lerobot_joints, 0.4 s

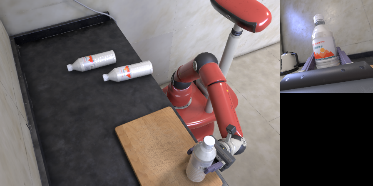R joints -76 27 1 83 -125 81 -61, 385 560 917, 87 13 47, 16 -99 -1, 64. Torso joints 142. Camera 687 780 1635, -27 -58 -77, -90 43 0
{"j1.pos": -75.5, "j2.pos": 27.2, "j3.pos": 0.9, "j4.pos": 82.9, "j5.pos": -124.7, "j6.pos": 81.2, "j7.pos": -61.0, "grip.pos": 58, "t1.pos": 141.7}

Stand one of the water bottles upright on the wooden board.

{"j1.pos": -75.6, "j2.pos": 27.3, "j3.pos": 0.9, "j4.pos": 83.2, "j5.pos": -124.6, "j6.pos": 81.3, "j7.pos": -61.2, "grip.pos": 80, "t1.pos": 141.2}
